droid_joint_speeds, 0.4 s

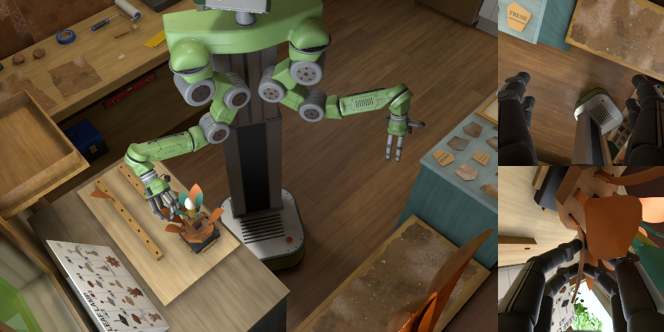R joints 73 -54 76 79 97 -129 -82, 330 -374 171, 69 31 -65, 17 80 57, 0, tips 19 -5 146, 18 9 147, -18 8 146, -18 -7 146. L joints 65 -47 96 66 133 130 -152, 236 534 210, 9 19 -98, 77 -64 -5, 126, tips 18 74 147, 18 -74 147, -18 -74 147, -18 74 147. Torso joints 820. Base. Camera 1203 -167 1540, -60 7 -80, 19 98 -6

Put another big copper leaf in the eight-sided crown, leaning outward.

[0.00, 0.00, 0.00, 0.00, -0.01, 0.01, 0.00, 0.97, 0.000, -0.017, 0.006, 0.000, 0.028, 0.009, 0.000, 0.023, 0.006, 0.000, -0.020, 0.006, 0.00, 0.00, 0.00, 0.00, 0.00, 0.00, 0.00, 0.00, 0.000, 0.000, 0.000, 0.000, 0.000, 0.000, 0.000, 0.000, 0.000, 0.000, 0.000, 0.000, 0.000, 0.000, 0.000, 0.000]
